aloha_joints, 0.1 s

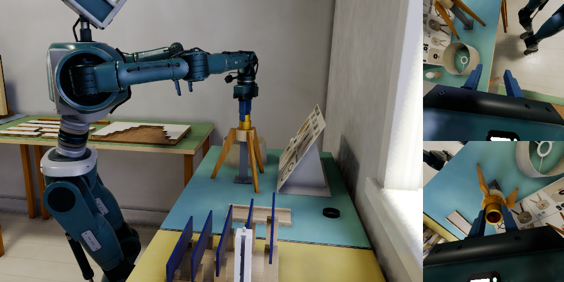R joints 96 1 -95 48 98 -90 88, 583 -14 259, 1 1 -100, 67 74 1, 34. L joints 64 84 -52 99 -62 88 -102, 409 370 305, 9 -53 -84, -86 39 -34, 48. Torso joints 433. Base. Camera 170 -1375 553, 20 94 -27, 98 -20 1
[1.118, 1.459, -0.914, 1.733, -1.074, 1.530, -1.780, 0.43, 1.683, 0.025, -1.662, 0.830, 1.713, -1.573, 1.540, 0.31, 0.433, 0.000, 0.000, 0.000]

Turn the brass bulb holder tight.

[1.116, 1.460, -0.916, 1.736, -1.075, 1.526, -1.781, 0.43, 1.686, 0.026, -1.679, 0.827, 1.730, -1.570, 1.944, 0.23, 0.435, 0.000, 0.000, -0.001]
